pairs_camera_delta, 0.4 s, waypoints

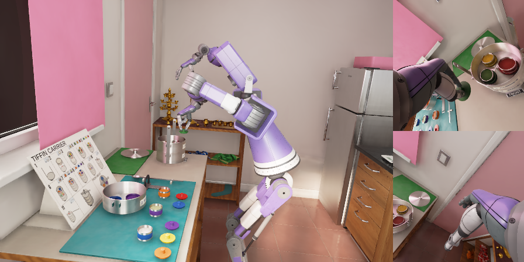R -71 -348 1942, -6 97 25, -99 -8 9, 96, tips 15 -12 123, 21 106 124, 4 106 125, -13 107 122. L -74 -15 1671, -4 100 2, 100 4 9, 2, tips 15 -34 124, 16 -57 125, 7 -45 63, -10 -43 56. Base. Camera 623, 6 -97 -24

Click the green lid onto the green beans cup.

R: position x=+0 y=+0 z=+0 rotation rx=-0.1 ry=+0.0 rz=+0.0 | L: position x=-47 y=+13 z=+58 rotation rx=-0.3 ry=+15.9 rz=+4.0 grip=-2 thumb thumb_x=+2 thumb_y=-11 thumb_z=-4 index index_x=+2 index_y=+11 index_z=-4 middle middle_x=+0 middle_y=+0 middle_z=+0 ring ring_x=+0 ring_y=+0 ring_z=+1 | base forward=+0 left=+0 turn_left=+0.0
